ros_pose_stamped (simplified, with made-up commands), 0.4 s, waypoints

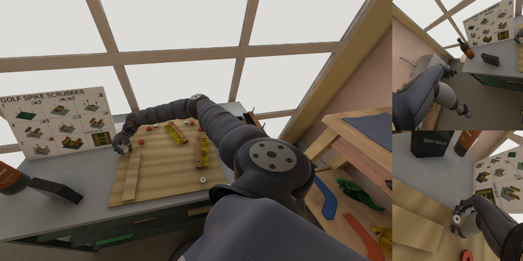R 666 -177 26, 0 0 -100, 73 68 0, 27, tips 15 26 125, 24 66 126, 6 68 125, -10 40 66, -22 39 60. L 401 303 462, 0 0 -100, -100 0 0, 96, tips 15 12 123, 21 -106 124, 4 -106 125, -13 -107 122, -28 -104 102. Base. Head -52 44. Camera 100 -65 607, 44 -57 -70, -79 -61 0
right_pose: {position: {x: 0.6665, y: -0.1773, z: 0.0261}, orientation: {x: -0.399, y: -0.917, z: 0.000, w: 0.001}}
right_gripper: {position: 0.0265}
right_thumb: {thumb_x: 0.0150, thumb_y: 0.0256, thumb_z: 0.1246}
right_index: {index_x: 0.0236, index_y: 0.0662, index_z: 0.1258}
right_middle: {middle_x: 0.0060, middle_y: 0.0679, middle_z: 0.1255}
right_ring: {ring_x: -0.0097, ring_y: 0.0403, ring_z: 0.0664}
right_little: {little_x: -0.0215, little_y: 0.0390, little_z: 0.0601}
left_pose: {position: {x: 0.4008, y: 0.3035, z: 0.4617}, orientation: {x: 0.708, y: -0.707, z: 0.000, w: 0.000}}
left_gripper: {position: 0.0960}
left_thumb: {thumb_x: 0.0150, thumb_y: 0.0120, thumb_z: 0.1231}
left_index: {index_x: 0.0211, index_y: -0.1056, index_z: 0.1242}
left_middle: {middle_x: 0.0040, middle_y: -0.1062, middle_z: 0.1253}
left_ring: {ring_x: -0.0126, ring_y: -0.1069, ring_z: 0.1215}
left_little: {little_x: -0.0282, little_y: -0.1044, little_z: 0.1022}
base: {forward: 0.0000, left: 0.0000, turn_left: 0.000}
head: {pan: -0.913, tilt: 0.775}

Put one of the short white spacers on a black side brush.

right_pose: {position: {x: 0.6657, y: -0.1766, z: 0.0264}, orientation: {x: -0.399, y: -0.917, z: -0.002, w: -0.001}}
right_gripper: {position: 0.0117}
right_thumb: {thumb_x: 0.0150, thumb_y: 0.0312, thumb_z: 0.1243}
right_index: {index_x: 0.0236, index_y: 0.0582, index_z: 0.1257}
right_middle: {middle_x: 0.0060, middle_y: 0.0593, middle_z: 0.1255}
right_ring: {ring_x: -0.0097, ring_y: 0.0403, ring_z: 0.0665}
right_little: {little_x: -0.0214, little_y: 0.0390, little_z: 0.0602}
left_pose: {position: {x: 0.4007, y: 0.3027, z: 0.4617}, orientation: {x: 0.708, y: -0.707, z: 0.000, w: 0.000}}
